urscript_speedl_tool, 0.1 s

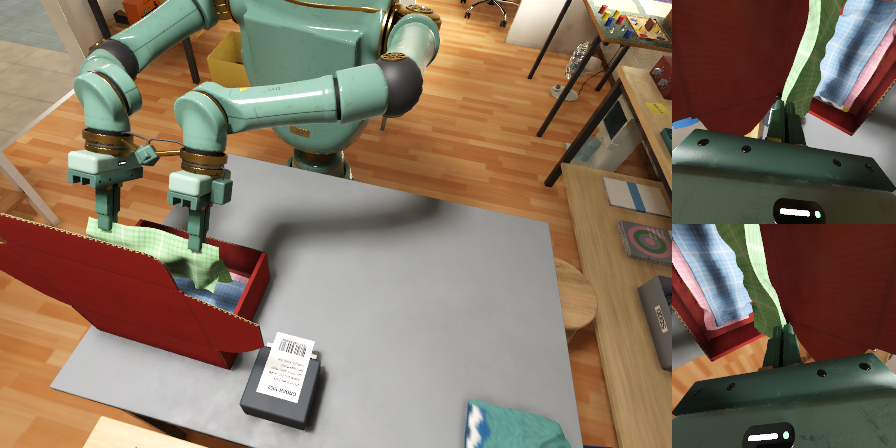R -359 518 393, -14 82 -56, -19 -57 -80, 2. L -199 516 356, -13 82 -56, 20 57 79, 2. Base. Camera 784, 5 79 62, 100 -6 0

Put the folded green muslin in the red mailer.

speedl(in_tool([0.001, 0.067, 0.089, -0.12, 0.00, 0.00]), a=5) # right
rq_move(255) # right
speedl(in_tool([0.000, -0.069, 0.083, 0.17, 0.00, -0.01]), a=5) # left
rq_move(255) # left
set_base([0.000, 0.000, 0.00])
